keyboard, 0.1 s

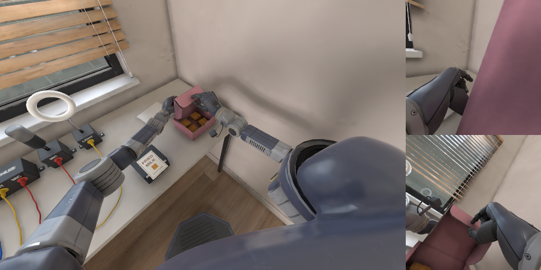R -38 430 518, -65 44 62, -32 -90 31, 2, tips 16 39 123, 16 67 127, 6 45 63, -10 43 56, -22 42 51. L -131 543 623, 61 55 58, 40 42 -82, 55, tips 15 1 125, 15 -94 126, 6 -44 75, -10 -40 66, -21 -39 59. Base. Camera 606, 0 80 60, 100 0 0

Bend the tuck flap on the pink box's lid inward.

R> d1 r17 s1 k2 l2 z10 thumb -1 -3 1 index 0 1 0 middle 0 -1 3 ring 0 -1 3 little 0 -1 2 L> x1
